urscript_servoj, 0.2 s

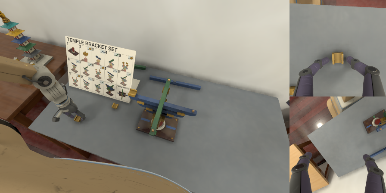R joints 135 39 -114 110 -84 34 95, 353 -292 422, 0 0 -100, 49 87 -1, 126, tips 0 -74 146, 0 74 147. L joints 71 68 -125 91 -37 -8 30, 254 494 30, 0 0 -100, -15 99 0, 42, tips 0 30 146, 0 -29 147. Torso joints 601. Base. Head 23 54. Camera 83 30 700, 53 22 -82, 39 -92 0
servoj([2.3612, 0.6729, -1.9941, 1.9231, -1.4711, 0.5914, 1.6602]) # right
rq_move(0) # right
set_thumb([0.000, -0.074, 0.146]) # right
set_index([0.000, 0.074, 0.147]) # right
servoj([1.2466, 1.1834, -2.1827, 1.5902, -0.6516, -0.1405, 0.5322]) # left
rq_move(169) # left
set_thumb([0.000, 0.030, 0.146]) # left
set_index([0.000, -0.029, 0.147]) # left
set_torso([0.601])
set_base([0.000, 0.000, 0.0000])
set_head([0.3984, 0.9509])

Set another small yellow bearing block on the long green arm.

servoj([1.2175, 1.1648, -2.1819, 1.5643, -0.6221, -0.1383, 0.5312]) # left
rq_move(188) # left
set_thumb([0.000, 0.025, 0.146]) # left
set_index([0.000, -0.024, 0.147]) # left
set_base([0.000, 0.000, 0.0002])
